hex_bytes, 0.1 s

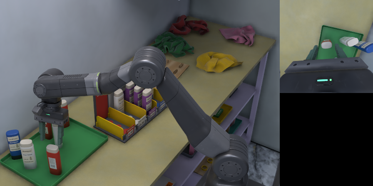R -317 1040 1177, -8 97 -24, -95 0 31, 58. Base. Camera 1212, 0 58 82, 100 0 0

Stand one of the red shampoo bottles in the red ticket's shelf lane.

7E08048728098007E5785800800800
